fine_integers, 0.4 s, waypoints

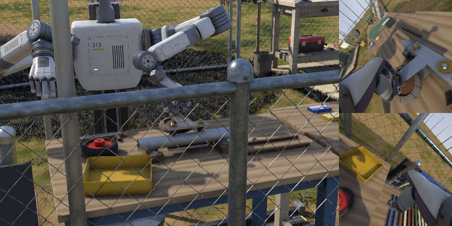R 604 -209 222, 0 0 -100, 100 -1 0, 48, tips 15 15 124, 24 78 125, 6 79 125, -10 40 66, -21 39 60. L 464 211 104, 0 0 -100, 1 -100 0, 5, tips 18 -33 106, 18 -61 108, 6 -45 63, -10 -43 56, -22 -42 51. Base. Camera 2090 -86 651, -94 16 -31, 17 98 -2
60415,-20859,22171,-22300,-22127,8,4837,1510,1513,12415,2364,7824,12526,597,7876,12512,-1009,4004,6644,-2135,3902,5963,46447,21115,10368,-31372,-162,16,528,1771,-3267,10600,1811,-6058,10776,646,-4531,6275,-1044,-4324,5565,-2186,-4155,5066,0,0,0

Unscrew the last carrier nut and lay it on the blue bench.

60413,-20853,22141,-22300,-22127,10,4861,1525,1480,12416,2362,7840,12527,593,7884,12508,-1014,4009,6656,-2058,3906,5972,46505,21307,10245,-30616,7196,18,999,1774,-2849,10718,1817,-6459,10783,648,-4453,6326,-1068,-4358,5542,-2142,-4151,5063,-2,4,2
